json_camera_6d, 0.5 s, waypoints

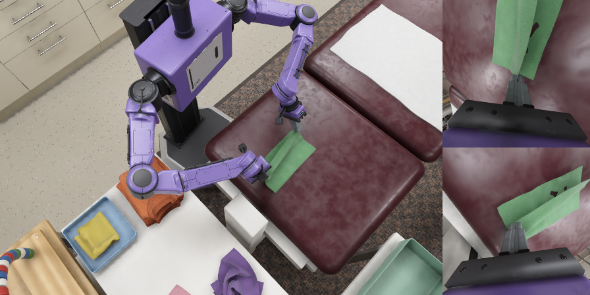R 162 99 1268, 37 21 91, 73 -67 -14, 2. L 310 -79 1337, 38 63 68, -64 -34 68, 2. Base. Camera 2024, -4 -40 -92
{"right": {"position": [0.162, 0.099, 1.268], "rotation": [-0.575, -0.715, 0.397, 0.731, -0.667, -0.143], "gripper": 0.002}, "left": {"position": [0.310, -0.079, 1.337], "rotation": [-0.665, 0.694, -0.275, -0.642, -0.345, 0.685], "gripper": 0.002}, "base": [0.000, 0.000, 0.000]}

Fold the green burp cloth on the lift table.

{"right": {"position": [0.147, 0.096, 1.293], "rotation": [-0.670, -0.643, 0.371, 0.658, -0.746, -0.105], "gripper": 0.000}, "left": {"position": [0.292, -0.082, 1.365], "rotation": [-0.654, 0.704, -0.275, -0.635, -0.315, 0.705], "gripper": 0.000}, "base": [0.000, 0.000, 0.000]}
